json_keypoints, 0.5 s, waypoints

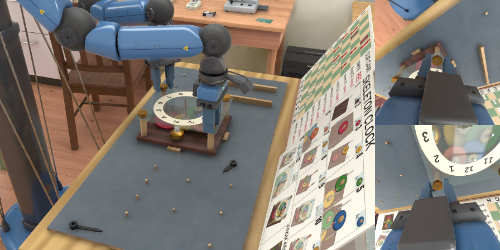R 607 -121 101, 0 0 -100, 5 100 0, 32. L 417 33 100, 1 0 -100, 65 76 0, 32. Base. Camera 822 -965 685, -26 79 -56, 95 31 0
{"right": {"points": [607.3, -121.3, 220.7, 605.9, -146.8, 100.6, 608.5, -95.2, 100.8]}, "left": {"points": [416.7, 33.5, 220.1, 434.5, 53.0, 100.2, 400.4, 13.5, 100.0]}, "base": [0.0, 0.0, 0.000]}

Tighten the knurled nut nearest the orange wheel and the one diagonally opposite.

{"right": {"points": [607.6, -121.2, 221.2, 599.8, -127.0, 101.2, 615.0, -114.0, 101.2]}, "left": {"points": [418.2, 34.0, 220.5, 428.2, 33.4, 100.5, 408.1, 33.6, 100.5]}, "base": [0.2, 0.2, 0.000]}
